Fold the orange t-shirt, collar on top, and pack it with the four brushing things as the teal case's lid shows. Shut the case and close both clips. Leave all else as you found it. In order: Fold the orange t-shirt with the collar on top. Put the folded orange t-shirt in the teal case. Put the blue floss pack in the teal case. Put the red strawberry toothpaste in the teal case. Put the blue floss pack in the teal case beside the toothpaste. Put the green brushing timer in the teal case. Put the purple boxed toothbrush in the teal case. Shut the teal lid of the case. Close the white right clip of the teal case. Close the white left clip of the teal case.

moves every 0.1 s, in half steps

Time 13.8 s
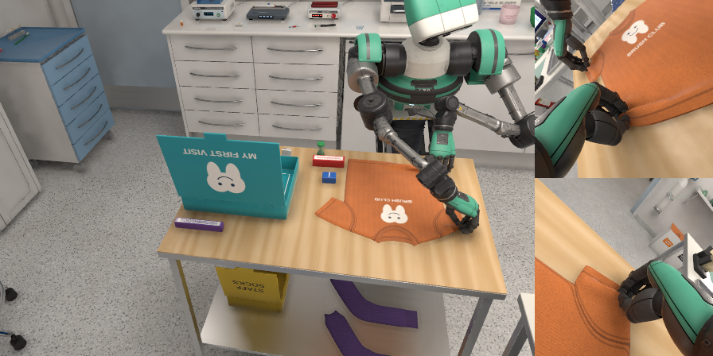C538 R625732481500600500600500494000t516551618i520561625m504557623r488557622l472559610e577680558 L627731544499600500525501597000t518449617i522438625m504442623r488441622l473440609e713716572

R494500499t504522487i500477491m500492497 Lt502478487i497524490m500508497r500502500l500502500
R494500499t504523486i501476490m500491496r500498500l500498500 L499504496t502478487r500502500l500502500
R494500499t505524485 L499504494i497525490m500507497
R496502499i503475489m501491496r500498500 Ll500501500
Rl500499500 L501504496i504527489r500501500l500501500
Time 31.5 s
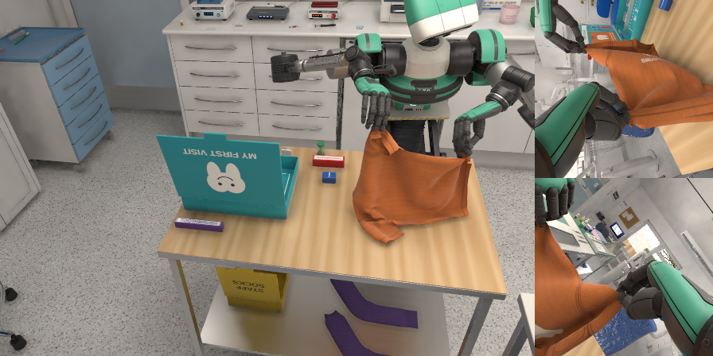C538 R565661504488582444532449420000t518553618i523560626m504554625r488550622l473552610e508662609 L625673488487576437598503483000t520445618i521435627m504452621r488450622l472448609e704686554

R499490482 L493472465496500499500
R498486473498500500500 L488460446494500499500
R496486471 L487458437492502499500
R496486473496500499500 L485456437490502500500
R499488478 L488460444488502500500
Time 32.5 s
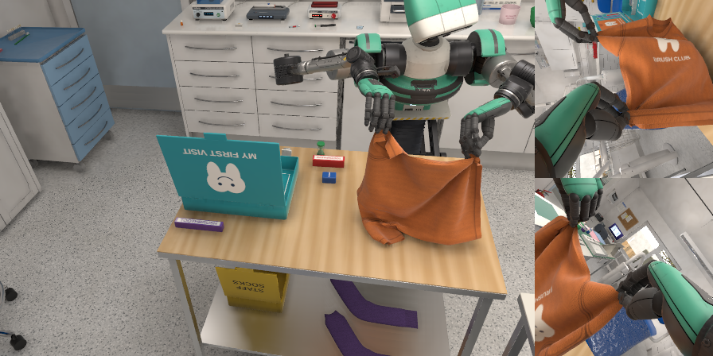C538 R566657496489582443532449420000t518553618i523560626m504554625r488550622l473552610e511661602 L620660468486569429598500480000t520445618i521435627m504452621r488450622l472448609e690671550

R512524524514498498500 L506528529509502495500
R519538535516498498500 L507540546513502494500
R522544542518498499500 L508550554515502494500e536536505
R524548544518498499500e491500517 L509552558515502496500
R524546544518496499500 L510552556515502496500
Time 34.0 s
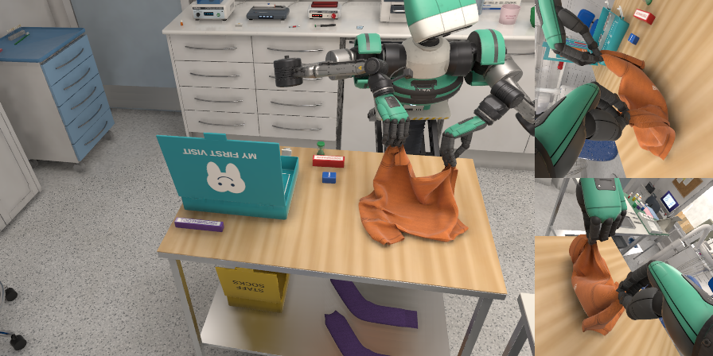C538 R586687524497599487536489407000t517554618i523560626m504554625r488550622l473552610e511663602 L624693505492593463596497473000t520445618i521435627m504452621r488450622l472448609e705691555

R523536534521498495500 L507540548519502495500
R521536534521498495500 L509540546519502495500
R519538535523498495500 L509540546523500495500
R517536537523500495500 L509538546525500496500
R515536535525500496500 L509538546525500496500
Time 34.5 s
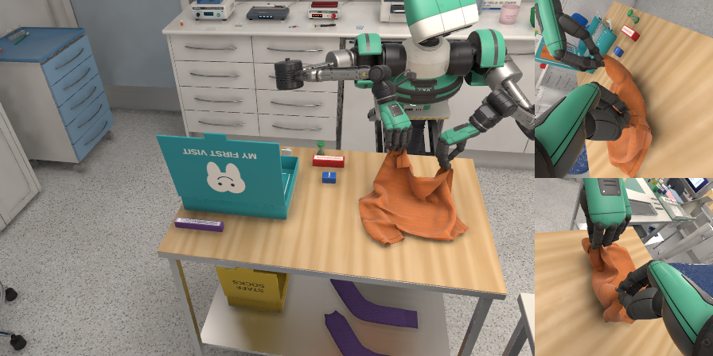C538 R591697534501600506536505407000t517554618i523560626m504554625r488550622l473552610e511664600 L627703517496598480596499472000t520445618i521435627m504452621r488450622l472448609e708697558

R515536535525500496500 L509538546523500495500
R513534532523500495500e503498496 L509536544523500495500
R510532530521500495500e502500498 L508534542521500495500
R507524523517500496500 L507526533519500497500
R505520519512500498500 L504520525513500496500
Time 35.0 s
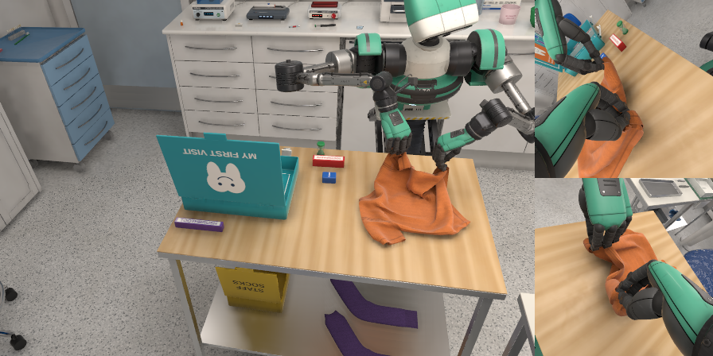C538 R594704541505597523537520409000t517554618i523560626m504554625r488550622l473552610e512665599 L629712528499600498596500472000t520445618i521435627m504453621r488450622l472448609e710703562

R502510510506500499500 L502510512508500499500
L501504506
hold
hold
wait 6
R501504506502496498500 L505504505
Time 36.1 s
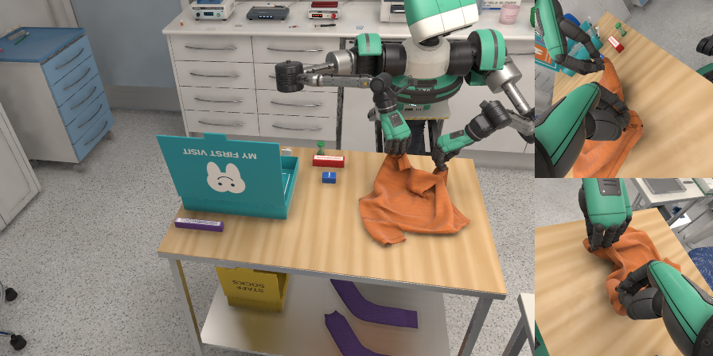C538 R594705542505597525537521410000t517554618i523560626m504554625r488550622l473552610e512666599 L629713529499600500596501472000t520445618i521435627m504453621r488450622l472448609e710704562

R500510514505494497500 L511508510
R499516522505492497500 L518514515500498500500
R496520528507490497500 L521516519500496500500
R495526532507488495500 L527520524
R495530532509488493500 L528522527500496498500
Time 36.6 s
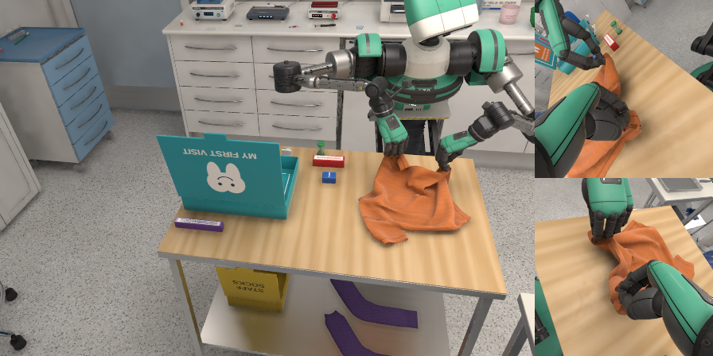C538 R593711549506595530545524414000t517554618i523560626m504554625r488550622l473552610e510668603 L634717533500600500597500474000t520445618i521435627m504453621r488450622l472448609e716706566

R495530534509488493500 L528522527502496498500
R495530534507488495500 L527520524502496500500
R493530533507488495500 L525520524502496500500
R493532533507488495500 L525520524500496500500
R493532531505488493500 L525520524
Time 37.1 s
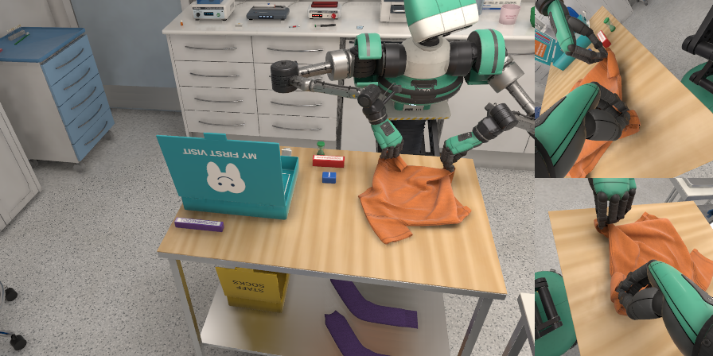C538 R592717556507593537554527420000t517554618i523560626m504554625r488550622l473552610e508670609 L640722539500600500597500477000t520445618i521435627m504453621r488450622l472448609e724709573

R491532531505488493500 L525518522500498500500
R492530529505490495500 L523516522500496500500
R492528527505490497500 L521516519
R495522521505492497500 L518512517
R496516516503494496500 L512508512
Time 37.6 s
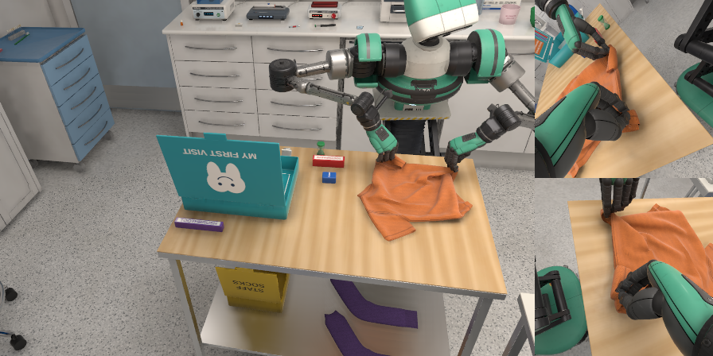C538 R590725564508591541563528427000t517554618i523560626m504554625r488550622l473552610e506672615 L646726544500600500598500479000t520445618i521435627m504453621r488450622l472448609e731710580

R497508508 L505504507
R499504504
hold
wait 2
R500498500t503521487i496474489m501491495r500501500 L500500500500498500500
R500496500t500506497i497483494m500496498r500504500l499503500
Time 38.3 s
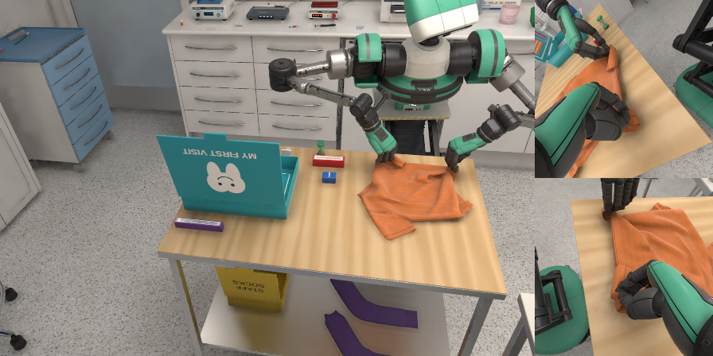C538 R590726565508591541563527427000t517554618i523560626m504554625r488550622l473552610e506672617 L646726544500600500598500479000t520445618i521435627m504453621r488450622l472448609e731710581

R500494500t498486505i497497498m500504500r500508500l500507500
Rt497482506i497498499m500503501l500505500 L502498500
R500496500t498474506i498503498m500510500r500509500l500508500
R500496500t498482504i499500499m500504500r500503500l500504500
R500496500t500489501i500506500m500507500r500507500l500507500
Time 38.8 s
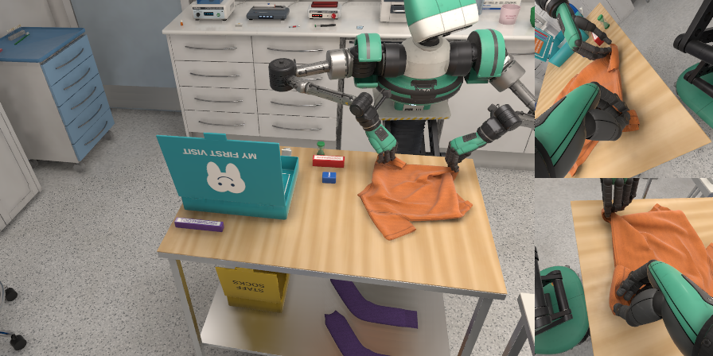C538 R590725564508591541563527427016t515531625i521561625m504562625r488561622l472561610e506672617 L646726544500600500598500480000t520445618i521435627m504453621r488450622l472448609e732710581

R500496500t500499499i500502500m500501500r500503500
R500496502t500496499i500507500m500506500r500508500l500508500
R500496502t500494500i500508500m500508500r500509500l500509500
Ri500508500l500508500
R500498500r500504500
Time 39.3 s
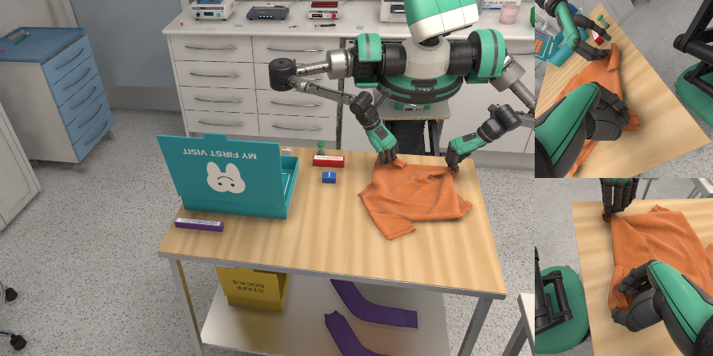C538 R590724565508591541563527427032t515523625i521570625m504571625r488572622l472573610e506672617 L646726544500600500598500480000t520445618i521435627m504453621r488450622l472448609e732710581

hold
hold
hold
R500484500
R498468500498502502500
R495452495493504503500
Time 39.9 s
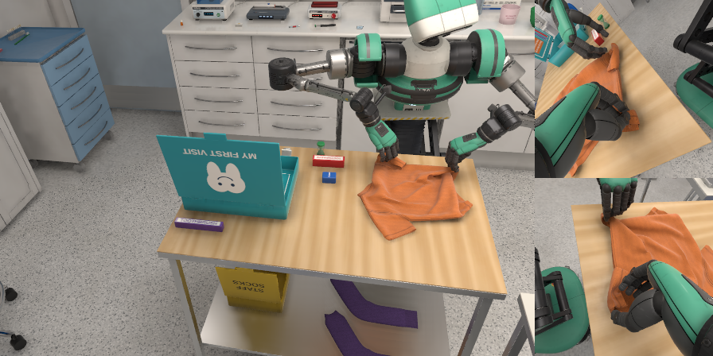C538 R590720564508591540562527427035t515522625i521572625m504572625r488572622l472574610e506671617 L646726544500600500598500480000t520445618i521435627m504453621r488450622l472448609e732710581

R493448491491504505500t500501499i500498500m500498500r500498500l500498500
R489462482489504504500
R484482473485506504500t500503500m500498500r500497500
R476496458481506505500t500504500r500497500l500498500
R472498447481506505500t501515497i500494499m500497499r500496500l500496500
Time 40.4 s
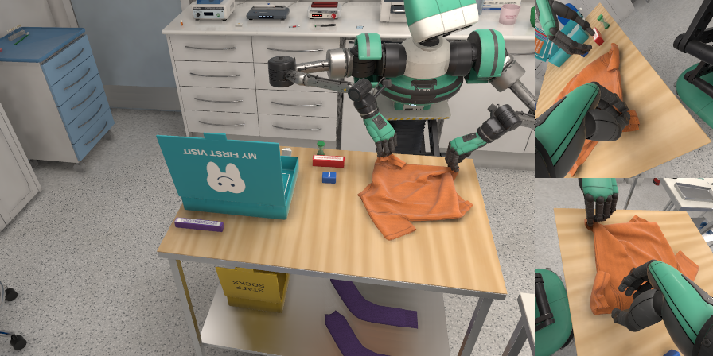C538 R585714557506596528558520421029t515526624i521570625m504570625r488569622l472572610e505670619 L646726544500600500598500480000t520445618i521435627m504453621r488450622l472448609e732710581

R469498439481506505500t500503500i500496500m500496500
R468498434479506507500t500502500m500496500r500496500l500495500
R469500437479506507500t500497502i500498501m500496501
R473502441481506505500t501506499i500497500m500499500r500497500l500497500
R474512445483508504500t502521493i500489497m500495498
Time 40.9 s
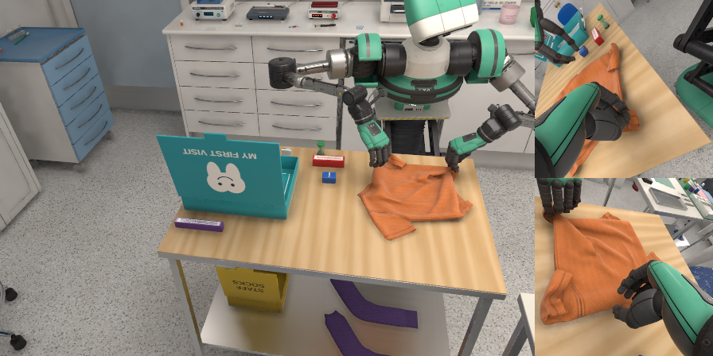C538 R578714541502599512553509416016t516533624i521564625m504565625r488564622l472566610e506670617 L646726544500600500598500480000t520445618i521435627m504453621r488450622l472448609e732710581

R478520448483508504500t500501500i500497500m500497500r500498500l500498500e501496492
R479530450485508504500t500502500i500498500m500498500e501500492
R483530455485506504500t499490504i500504502r500498500l500498500
R487530466490504502500t500499501i500499500m500499500
R489522476492504501500t501509497i500494498m500497499
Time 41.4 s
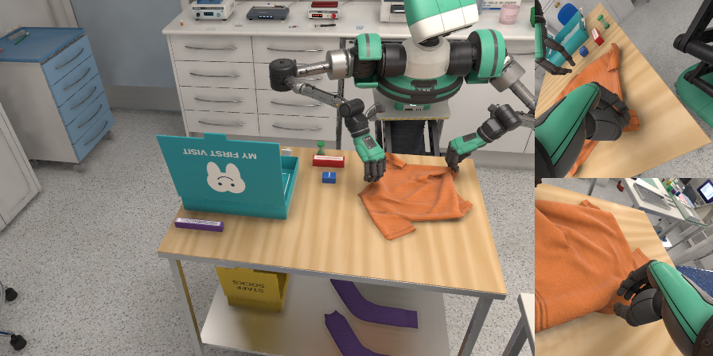C538 R573722529500600502549501413010t515536624i521561625m504561625r488561622l472563610e506671614 L646726544500600500598500480000t520445618i521435627m504453621r488450622l472448609e732710581

R496514487t500498500i500499500m500499500
hold
R500500500t499492502m500501501
hold
Ri500501500
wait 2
R504504501
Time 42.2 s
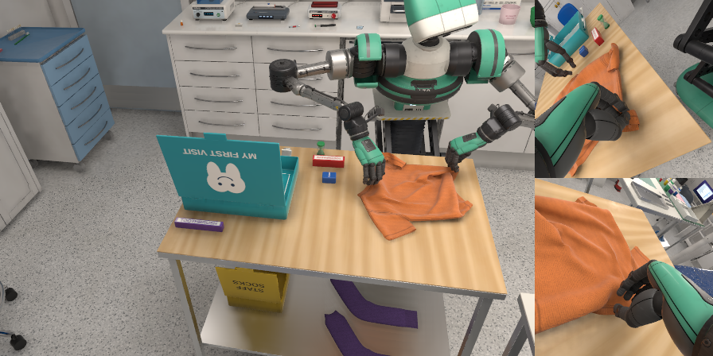C538 R573723528500600500548500412013t515533624i521561625m504561625r488561622l472563610e506672614 L646726544500600500598500480000t520445618i521435627m504453621r488450622l472448609e732710581

R506508499
R510516500
R510520500
R512524500
R508524499
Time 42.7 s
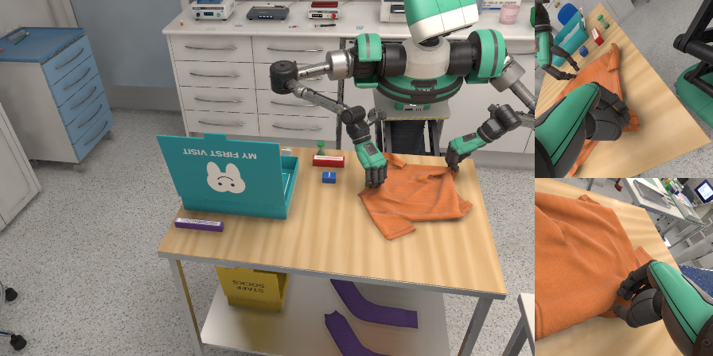C538 R575727528500600500548500412013t515533624i521561625m504561625r488561622l472563610e507673612 L646726544500600500598500480000t520445618i521435627m504453621r488450622l472448609e732710581

R504524501
R502524500
R500520500
R500514500
R500508500
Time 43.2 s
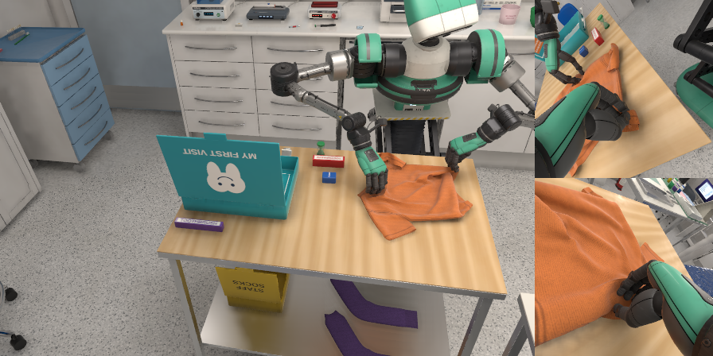C538 R575732528500600500548500412013t515533624i521561625m504561625r488561622l472563610e507674611 L646726544500600500598500480000t520445618i521435627m504453621r488450622l472448609e732710581

hold
hold
R495500503
R489500504
R483500505
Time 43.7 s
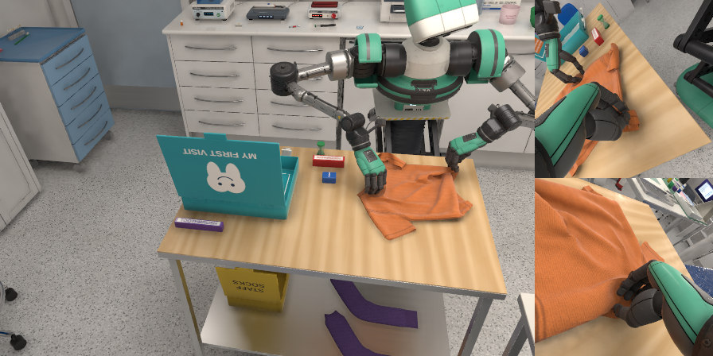C538 R574732528500600500548500412013t515533624i521561625m504561625r488561622l472563610e507674612 L646726544500600500598500480000t520445618i521435627m504453621r488450622l472448609e732710581

R479500505
R475500506
R472500508
R472500508
R472500508i501500500
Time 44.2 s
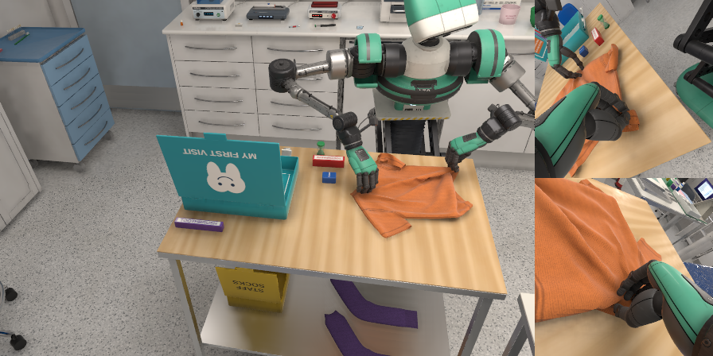C538 R568732530500600500548500412013t515533624i521561625m504561625r488561622l472563610e506673617 L646726544500600500598500480000t520445618i521435627m504453621r488450622l472448609e732710581

R473500506
R475500506i501500500
R481500505i500500501
R485500504
R491500503
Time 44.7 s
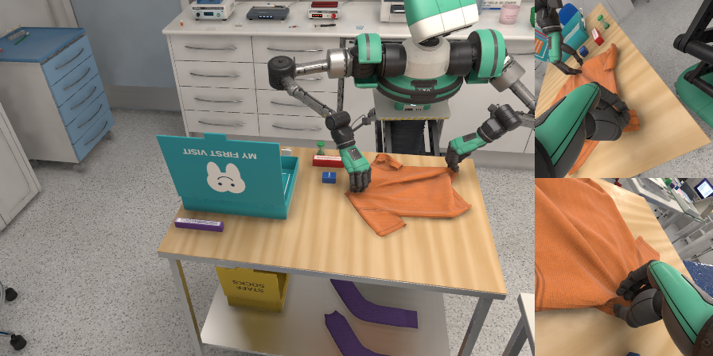C538 R563732531500600500548500412013t515533624i522561626m504561625r488561622l472563610e505672622 L646726544500600500598500480000t520445618i521435627m504453621r488450622l472448609e732710581

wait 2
Ri499499499
hold
Ri499499499
hold
Rm499501500
Lt500481488i499531488m500501499r500499500l500499500
L500498500t498495498i500522493m500497502r500497500l500497500
L502496500t496517505i500508497m500488504r500492500l500493500
Lt495520506i500507498m500489504r500494500l500495500
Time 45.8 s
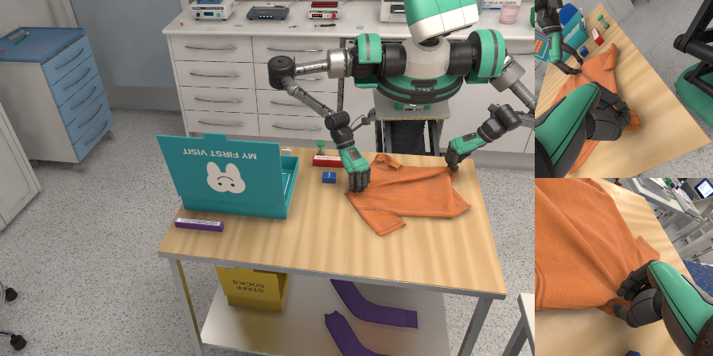C538 R563732532500600500548500412013t515533624i521561625m503561625r488561622l472563610e505672622 L646726544500600500598500480000t520448619i522435627m504449623r488447622l472445609e732710581

Ri501500500m501500500 L504496501t494524506i499505498m500488503r500492500l500494500
L502496498t496518503i500500499m500490502r500494500l500495500
L502494498t499509501i500496500r500493500l500492500
L502496500t500503500i500495500m500496500
L502496500t501501499i500495500m500498499r500496500l500494500
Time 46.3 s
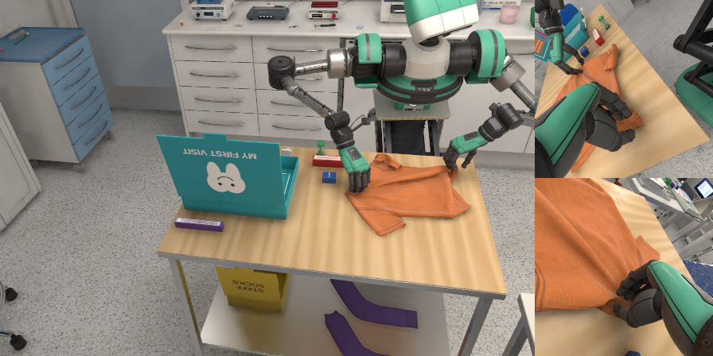C538 R563732532500600500548500412013t515533624i521560625m504561625r488561622l472563610e505672622 L647725544500600500598500480021t514472625i521437625m504435626r488436622l472435609e732710581

L502496500t501505500i500492500m500494499r500493500l500492500
Rm500499501 L502496500
Lt500504500m500496500
Ri499500501
Lr500499500
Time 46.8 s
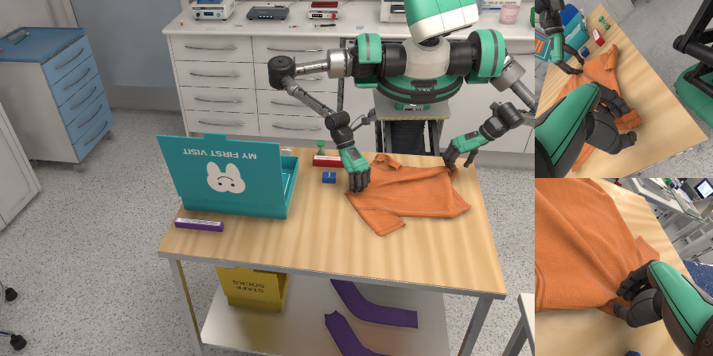C538 R563732532500600500548500412013t515533624i521561626m504560626r488561622l472563610e505672622 L648725544500600500598500480033t515477624i521429625m504429625r488429622l472427609e732710581

hold
hold
Ri500501499 L502486498
Ri501501499m500501499 L503470496500498500500
L503456490500496500500
L502452484500494500500i500501500r500502500l500502500
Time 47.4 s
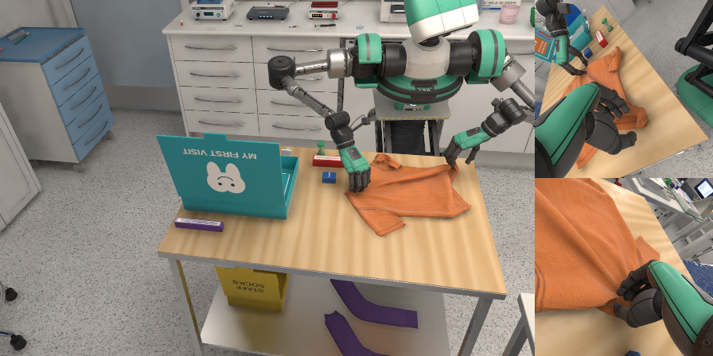C538 R563732532500600500548500412013t515533624i521561625m504561625r488561622l472563610e505672622 L648720543500600500598500481033t515477624i521429625m504429625r488429622l472427609e732708579

L501466478500494500500t500495499i500503499m500501500r500506500l500506500
R500500500t500504499i499499500r500496500l501496500 L496484471500492500500t500498500i500502500m500502500r500502500l500502500
Rt501510497i499496498m500498499r500495500l501495500 L492498458500490500500t501493499i500504500r500501500l500501500
Rt502516495i499492498m500496499 L488500446500488500500t502482496i500509498m500505499r500501500l500501500
Ri500493498 L488502435500490500500t500499500i500502500m500503500
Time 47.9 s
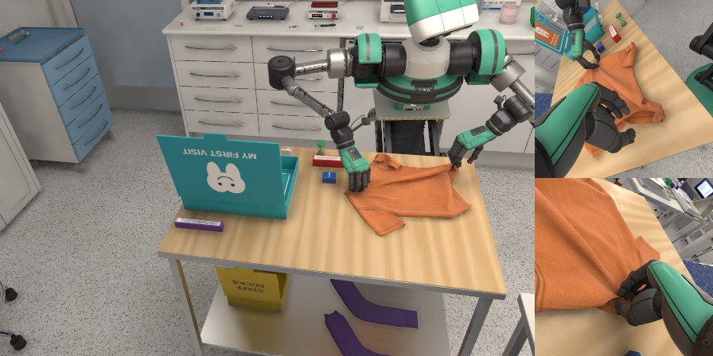C538 R563733532500600500548500412002t516541622i521557624m504559624r488557622l473559610e505672622 L647715535500600500599500489021t516469623i521435625m504432625r488432622l472430609e728706574

L486504431500490500500t500493498i500505499m500503499r500503500l500503500
Rt500504499i500496499r500499500l500499500 L486504431498488500500t499507502i500498501m500500501
Rt500501500i500498500 L486506433498488500500t500499500i500501500m500501500r500503500l501503500
Rt500498501i500499500m500500501r500498500l500498500 L486508435498488500500t501487496i499506498m500504499
Rt499497501 L484512435498486500500t500501501i500501500m500504500r500502500l500502500
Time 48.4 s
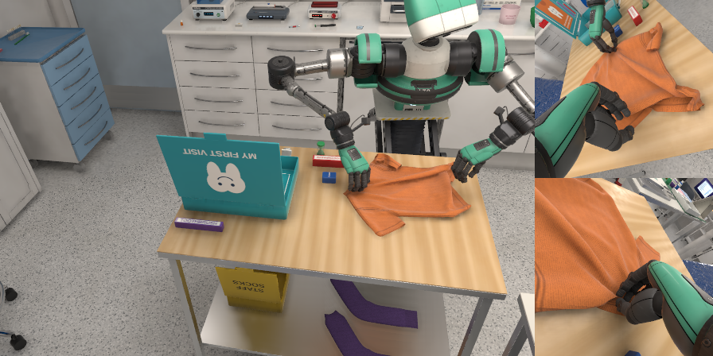C538 R563733532500600500548500412000t516542622i521557625m504558624r488555622l473557610e505672622 L643717518500600501600500498013t516465622i521438624m504435625r488436622l473434609e720705567

Rt499497501 L482518434498484500500t500497500i500502500m500502500l500501500
Rt499497501i500501500r500499500 L481524436498484500500t499509503i500496502m500500501r500502500l500502500
Rt500497501l500499500 L482530445498484500500t500500501i500499500m500501500
Ri500501501 L486534459498484500500t501489496i500506498m500504499
Rt500498501 L491538476t500499500i500501500m500501500
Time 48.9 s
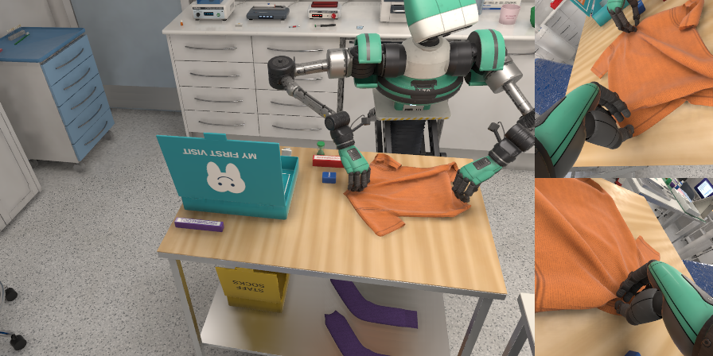C538 R563733532500600500548500412005t515538623i521558625m504557625r488554622l473556610e505672622 L639723503500600500599500512009t516463623i521439624m504439625r488438622l473436609e712704563

L497540491500494502500t500493497i500504499m500502499
Rr500499500 L500540498t499509503i500497502m500499501
Rl500499500 L500532500498498500500t500500501i500499500m500501500e509508509
L500520502t501493498i500503499m500502500r500505500l500504500
Lt500504501i500499500m500500501r499500500l500500499
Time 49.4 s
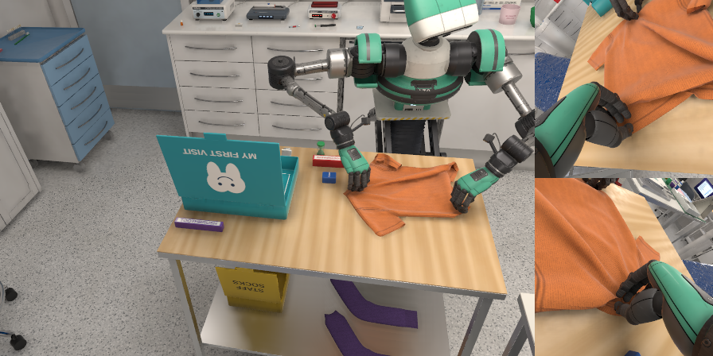C538 R563732532500600500548500412006t515537624i521558625m504558625r488553622l473555610e505672622 L639731502500600500599500515005t516461623i521441624m504440624r488439622l473437609e713706565

Li500498501r500499500l500499500
Li500496502m500497501
Li500496502m500497501
Lt500503501
L502506498i501495502
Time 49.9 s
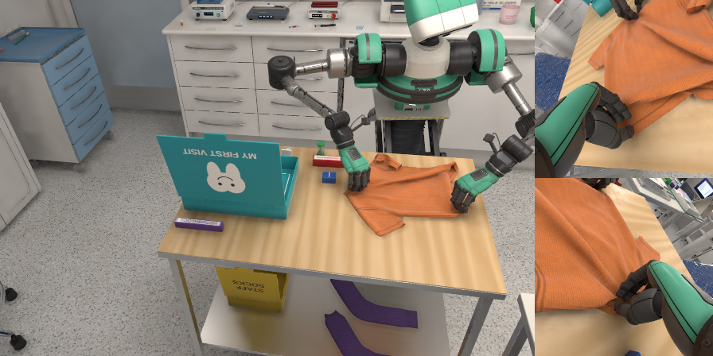C538 R563732532500600500548500412006t515537624i521558625m504558625r488553622l473554610e505672622 L639731502500600499599500515011t515467624i521441625m504440625r488438622l472436609e713706565

L505506493m500498501
L508506485t499502500
L510506477i500495501m500498501
L512508472t499500500
L513508468t500499500
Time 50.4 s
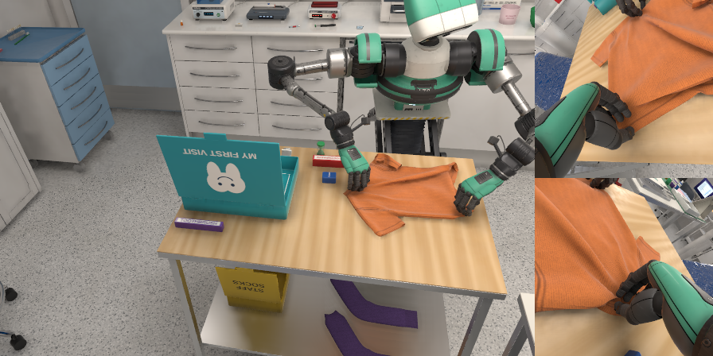C538 R563732532500600500548500412006t515537624i521558625m504558625r488553622l473554610e505672622 L640731498499600500599501515015t515468625i521438626m504438626r488438622l472436609e712705564

L511508465
L507508465m499500501
L503508466m499501500
L501508466i499498500
L497508465
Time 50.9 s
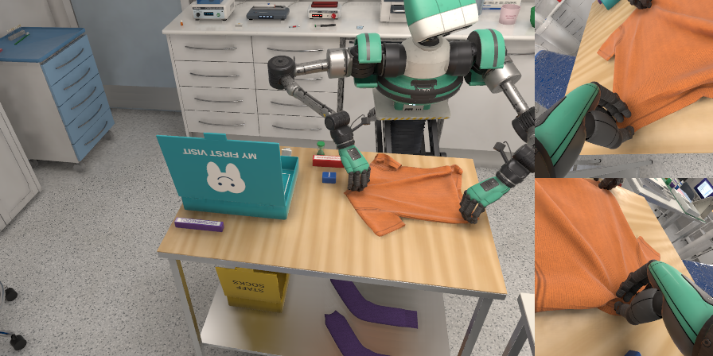C538 R563732532500600500548500412006t515537624i521558625m504558625r488553622l473554610e505672622 L641731490499600500599501515014t515467625i521438625m503439626r488438622l472436609e707702560

L497506465i500498500
L497506465
L497506467i500499501m501500500
L496506471
L497506477
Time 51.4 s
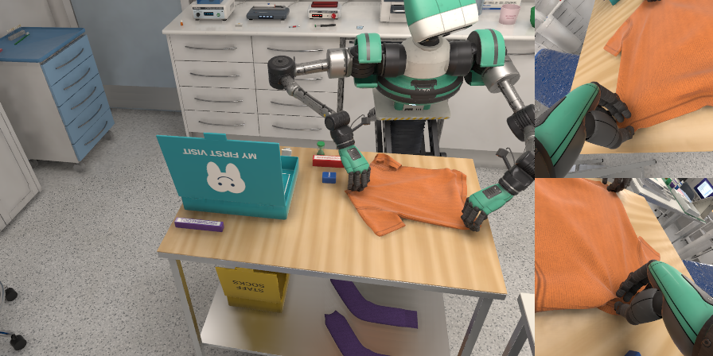C538 R563732532500600500548500412006t515537624i521558625m504558625r488553622l473554610e505672622 L640731482499600500599501515013t515467625i521440625m504439625r488438622l472436609e700697557

L500506484
hold
hold
hold
R501488496500498502500l500501500 L500496500t500502500i500495501m499498501r500498500l500499500
R503474494500496502500t500498500i500501500m500501500r500504500l500504500 L499482504500502498500i500494501l500498500
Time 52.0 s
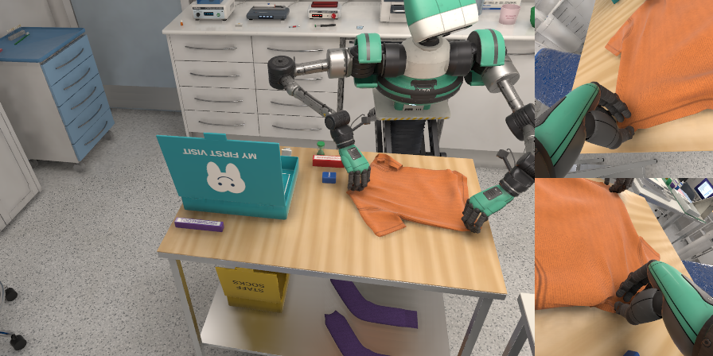C538 R563731531500600500548500413006t515537624i521558625m504558625r488553622l473555610e505672622 L640730481500600500599500515015t515468625i521437626m504438626r488437622l472436609e698696556

R503456490500492500500t500494500i500505500m500506500r500509500l501506499 L497464508t500505500i500491500m499494500r500496500l500495500
R505448491500488500500t500496500i500502500m500503500r500508500l500508500 L494452513500504500500t500502500i500498500m500498500r500499500l500498500
R506450487500486500500t500492500i500507500m500507500r500510500l499509500 L491452519500504500500t500506500i500496499m500494499r500494500l500494500
R506460485500486500500t500497500i500502500m500502500r500504500l499506500 L488460523500504500500t500502500i500501500m500499500r500498500l500498500
R507474481500488500500t500493500i500507500m500507500r500508500l500509500 L486472528502504500500t500507500i500495500m500494500r500493500l500493500
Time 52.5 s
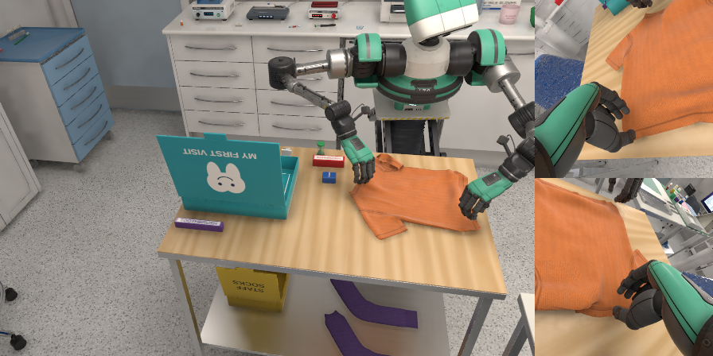C538 R564720528500600500557500418020t515529624i521564625m504565625r488565622l472566609e505671619 L638720485500600499599500511026t514474625i521432626m504432625r488432622l472430609e700694555

R507484479500488500500t500498500i500502500m500502500r500502500l500503500 L483480532502506500500t501502500i500499500m500499500r500498500l500499500
R507490479500488500500t500493500i500507500m500507500r500507500l500507500 L480486537500506500500t501507500i500494500m500494500r500493500l500494500
R508492477500486500500t500498500i500502500m500502500r500502500l500502500 L478488539500506500500t500501500i500500499m500499500r500499500l500499500
R508494475500486500500t500493500i500507500m500507500r500507500l500507500 L473490544500506500500t500506500i500495500m500494500r500494500l500494500
R508494473500486500500t500498500i500502500m500502500r500502500l500502500e508496471 L470490548502508500500t500501500i500499500m500499500r500499500l500499500e509508505
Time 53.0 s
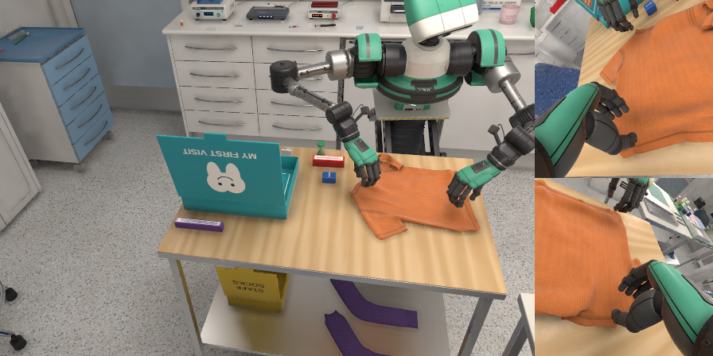C538 R566718522500600500566501425034t515522624i521572625m504572625r488572622l472574609e507672612 L632717495500600499600500506038t515480625i521427625m504426626r488426622l472424610e701697557

R508494473500488500500t500493500i500507500m500507500r500507500l500507500 L468490552t500507500i500493500m500493500r500494500l500494500
R508494473498488500500t500498500i500502500m500502500r500502500l500502500 L468488552500506500500t500501500i500499500m500499500r500499500l500499500
R508494473500488500500t500493500i500507500m500507500r500507500l500507500 L465492555500506500500t500506500i500494500m500494500r500494500l500494500
R506496473500486500500t500498500i500502500m500501500r500502500l500502500 L463494555500506500500t500501500i500499500m500499500r500499500l500499500
R506496473500486500500t500493500i500507500m500506500r500507500l501506500 L463494557502506500500t500507500i500493500m500493500r500493500l500493500
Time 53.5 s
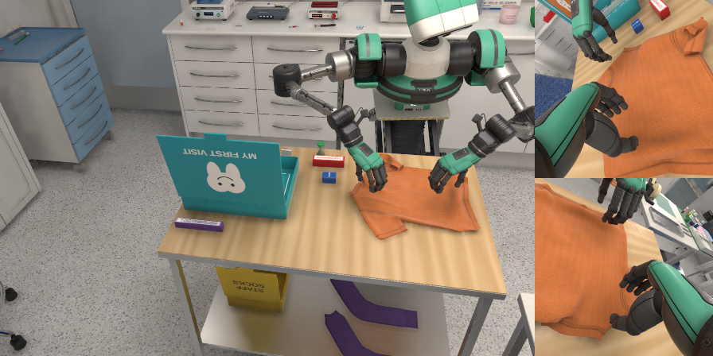C538 R568717515500600501574501433047t515516624i521578625m504578625r488579622l472581610e509671604 L624715508500600499600500501048t515485625i521421626m503421626r488421622l472419610e703699558

R506498473500486500500t500498500i500502500m500501500r500501500l500501500 L463494557502506502500t500502500i500499500m501499500r500499500l500499500
R508496473498488500500t500493500i500507500m500507500r500506500l500507500 L463494557502506502500t500507500i500494500m501494500r500494500l500494499
R508498473498488500500t500498500i500501500m500502500r500501500l500501500 L463496557500506500500t500502500i500499500m500499500r500499500l500499499
R508498475500488500500t501493500i500506500m500507500r500507500l500506499 L463496555500508500500t500507500i500493500m500493500r500493500l501496500
R508498477500486500500t501498500i500501500m500501500r500502500l500501499 L466498553500508500500t500502500i500498500m500498500r500498500l500498500
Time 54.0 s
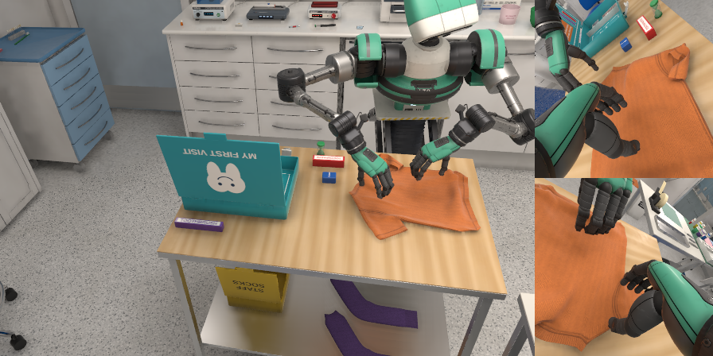C538 R569716508500600501581500442061t515509624i521585626m504585625r488585622l472587609e513672596 L614714522500600499600500495062t515492625i521415626m504414626r488414622l472412609e701702559

R508500477500486500500t500493500i500507500m500507500r500507500l500506499 L466500551502506500500t500507500i500493500m500493500r500493500l501496499
R508500477500488500500t500495500 L466500553502506500500t500511500i500490500m500489500r500490500l500491496
R506502475500490500500 L463502559500506500500t500515500i500485500m500484500r500485500l500488495
R506504475498488500500l500501500 L460504563500506500500
R508506477498488500500 L460508563500506500500i500494499m500494499
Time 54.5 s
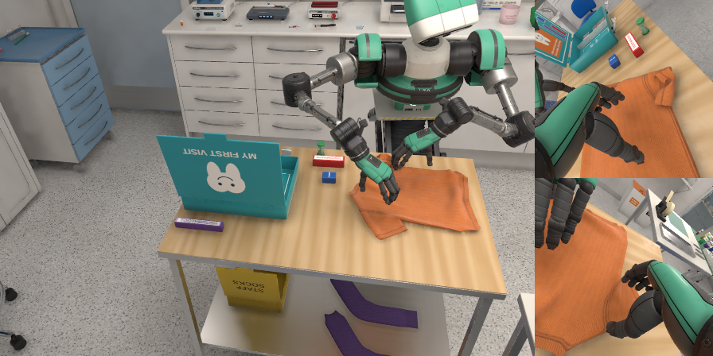C538 R571717502500600500587500451072t515504624i521590626m504590625r488591622l472592608e517673589 L605715536500600500600500490094t515508624i521398626m504398626r487398622l474405607e697705560

R508508477500488500500l500501500e520498475 L460510561500506500500l499493497
R505510479500490500500 L463512557500506500500t500501500
R505510481500490500500 L466514553500506500500
R504514484500488500500 L471516544l499498499
R504516488500488500500 L479518531500504502500
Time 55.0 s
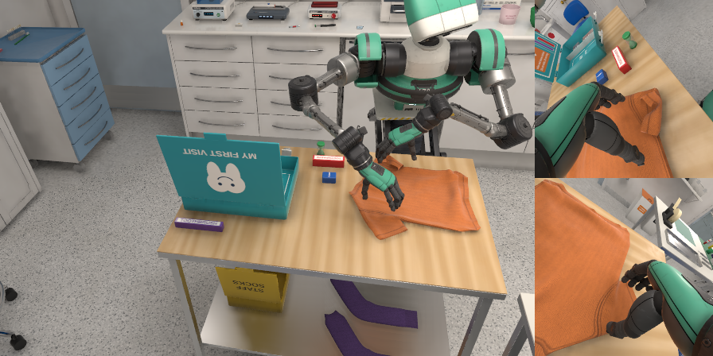C538 R572720497500600501592500460072t515504624i521590626m504590625r488591622l472592608e522674583 L597718549500600500599499486094t515509624i521401626m504398625r487398622l472399604e692708561

R501522492500492500500 L489524519502504502500
R503526496498494500500 L495530509500504500500
R500536500 L498540502500502500500
R500544502 L500548502
R498544500 L502546500
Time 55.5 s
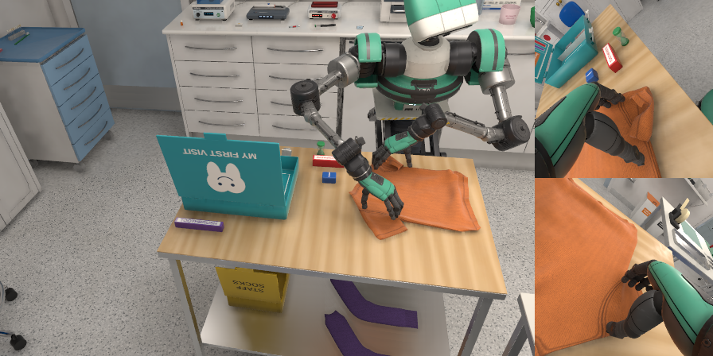C538 R572728497500600500593500464072t515504624i521590626m504590625r488591622l472593608e524678582 L595727551500600500599500484094t515509624i521401626m504398625r487398622l472399604e692712564

R500534500 L500536500
R500520500 L500520500
hold
L502504500
Li500495498
